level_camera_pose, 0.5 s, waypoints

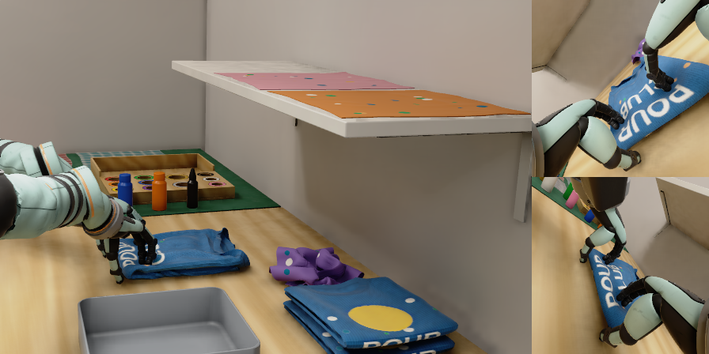R -209 433 1161, 11 98 18, 52 -21 83, 48, tips 12 9 105, 18 70 105, 3 70 106. L -246 434 1272, 17 98 10, -85 20 -49, 48, tips 12 -10 104, 18 -70 105, 3 -70 105. Base. Camera 1232, 1 23 97, 100 -3 0
R448608540511598518552479583048t500500500i500500500m500500500 L438608568517598510415520451048t500500500i500500500m500500500 B500500500

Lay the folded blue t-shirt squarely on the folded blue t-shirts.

R448609541511598518552479583025t501505500i500492500m500491500 L439609569517598510415520451035t500495500i500508500m500508500
